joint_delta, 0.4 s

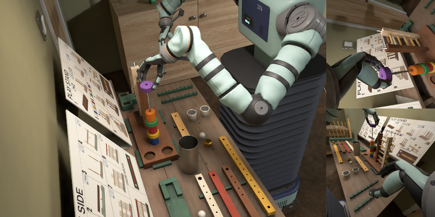R joints 14 80 -22 126 114 -50 27, 348 -211 202, -29 50 -82, 87 50 0, 47, tips 13 9 105, 18 68 105, 3 70 105. L joints 52 35 -24 113 71 -103 14, 541 124 304, 50 25 -83, -49 87 -3, 36, tips 13 -12 104, 17 -60 105, 3 -62 105. Torso joints 307. Base. Camera 691 941 882, -18 -75 -64, -95 30 -9

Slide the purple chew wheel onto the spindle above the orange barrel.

R500500500500500500500501t500499500i500500500m500500500 L453490484502434556465485t500490499i500505499m500505499 B500500500
